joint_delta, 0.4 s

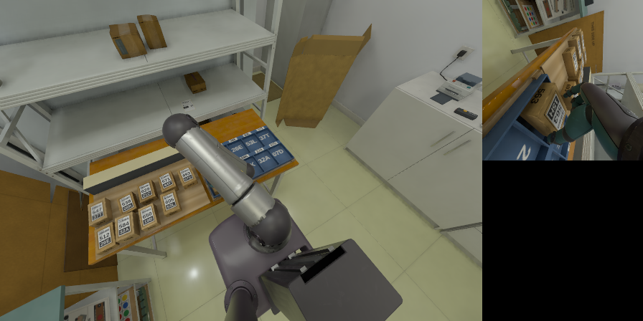R joints -21 69 -34 128 -53 -83 -41, 423 45 824, 61 1 -79, -1 100 0, 59, tips 15 -3 125, 15 98 126, 7 45 63, -10 42 56, -22 42 51. Torso joints 745. Base. Camera 5 121 1619, 49 -27 -83, -47 -88 0

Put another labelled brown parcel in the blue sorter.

R379398524547573590553504t500496500i500503500m500499510r500498505l500498504
